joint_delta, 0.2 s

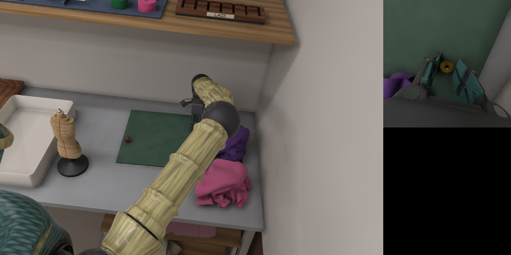R joints 110 27 38 61 -50 -65 -72, 961 -343 28, 0 0 -100, 100 -3 0, 39. Torso joints 562. Base. Camera -204 -415 1058, 74 6 -67, 15 -99 8

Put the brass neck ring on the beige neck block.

R500500500500500500500481 B500500500
